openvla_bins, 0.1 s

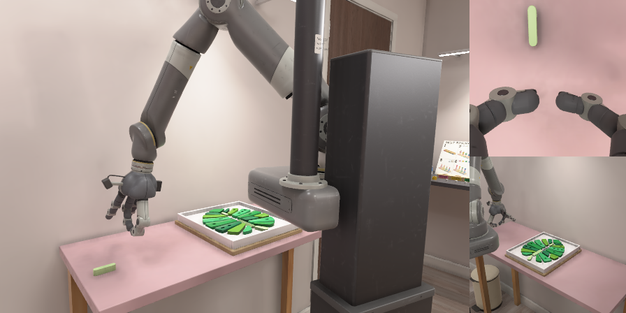R -294 214 876, -18 98 5, -60 -15 78, 17, tips 0 -22 158, 30 122 160, 0 19 160, -30 124 157. Base. Camera 1259, 1 -99 -12

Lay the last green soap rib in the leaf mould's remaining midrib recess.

117 138 114 127 129 128 29 128 128 128 128 128 128 128 128 128 128 128 128 128 128 128
